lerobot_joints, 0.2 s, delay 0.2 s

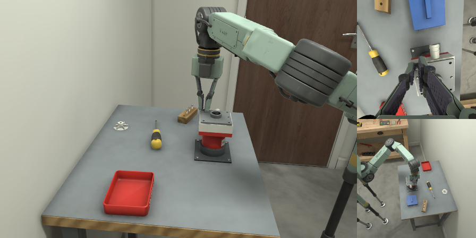R joints -33 111 78 107 66 95 34, 636 -186 139, 0 1 -100, -93 36 0, 7. Torso joints 583. Base. Camera 804 616 473, -10 -90 -43, -99 9 4
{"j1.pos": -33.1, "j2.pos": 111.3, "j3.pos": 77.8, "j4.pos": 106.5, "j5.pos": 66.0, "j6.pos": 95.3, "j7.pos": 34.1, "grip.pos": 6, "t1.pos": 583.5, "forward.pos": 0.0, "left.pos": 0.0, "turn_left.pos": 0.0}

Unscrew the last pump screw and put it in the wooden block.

{"j1.pos": -33.0, "j2.pos": 111.8, "j3.pos": 78.6, "j4.pos": 105.4, "j5.pos": 66.2, "j6.pos": 94.9, "j7.pos": -19.5, "grip.pos": 0, "t1.pos": 583.6, "forward.pos": 0.0, "left.pos": 0.0, "turn_left.pos": 0.0}
